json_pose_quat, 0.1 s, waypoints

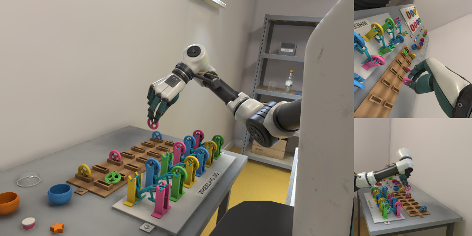R 532 -369 141, 40 4 -91, -8 100 1, 2, tips 15 39 124, 24 56 125, 6 56 125, -10 42 56, -22 41 51. Base. Camera 87 286 359, 48 -84 -26, -85 -51 10
{"arm": {"position": [0.532, -0.369, 0.141], "rotation": [0.207, -0.039, 0.977, 0.011], "gripper": 0.002, "thumb": [0.015, 0.039, 0.124], "index": [0.024, 0.056, 0.125], "middle": [0.006, 0.056, 0.125], "ring": [-0.010, 0.042, 0.056], "little": [-0.022, 0.041, 0.051]}, "base": [0.000, 0.000, 0.000]}

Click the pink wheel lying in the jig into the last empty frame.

{"arm": {"position": [0.459, -0.283, 0.139], "rotation": [0.152, -0.042, 0.987, 0.022], "gripper": 0.000, "thumb": [0.017, 0.056, 0.117], "index": [0.022, 0.047, 0.122], "middle": [0.005, 0.047, 0.121], "little": [-0.021, 0.041, 0.052]}}
